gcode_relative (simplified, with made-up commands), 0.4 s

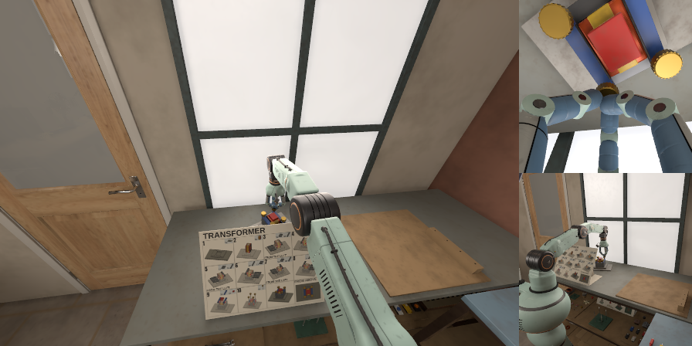R 699 36 117, -1 -1 -100, 61 79 -1, 3, tips 0 -12 143, 2 1 140, -9 10 144. Base. Camera 56 198 734, 84 -11 -53, -13 -99 0

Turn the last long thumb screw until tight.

G91 G1 X0.4 Y0.0 Z0.0 A0.0 B-0.3 C-46.7 S0.0
